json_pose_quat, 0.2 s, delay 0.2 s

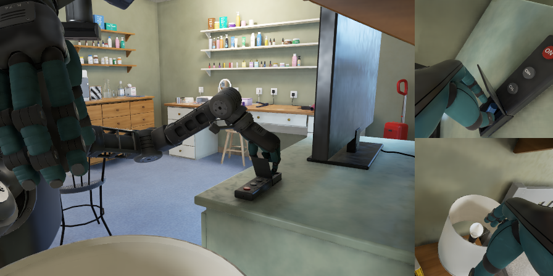R 189 -321 245, 26 0 -97, 1 -100 0, 96, tips 15 -12 123, 21 106 124, 4 106 125, -13 107 122. L 604 175 42, 26 25 -93, -68 73 1, 10, tips 15 -29 125, 15 -65 126, 7 -43 72, -10 -40 65. Camera 237 -620 308, 23 95 -20, 97 -24 -1
{"right": {"position": [0.189, -0.321, 0.245], "rotation": [0.001, -0.992, -0.005, -0.129], "gripper": 0.096, "thumb": [0.015, -0.012, 0.123], "index": [0.021, 0.106, 0.124], "middle": [0.004, 0.106, 0.125], "ring": [-0.013, 0.107, 0.122]}, "left": {"position": [0.604, 0.175, 0.042], "rotation": [0.167, -0.358, 0.916, 0.070], "gripper": 0.010, "thumb": [0.015, -0.029, 0.125], "index": [0.015, -0.065, 0.126], "middle": [0.007, -0.043, 0.072], "ring": [-0.010, -0.040, 0.065]}}

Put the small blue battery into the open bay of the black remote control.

{"right": {"position": [0.190, -0.321, 0.245]}, "left": {"position": [0.604, 0.174, 0.044], "gripper": 0.000, "thumb": [0.015, -0.037, 0.125], "index": [0.016, -0.054, 0.126], "middle": [0.006, -0.043, 0.074], "ring": [-0.010, -0.041, 0.066]}}
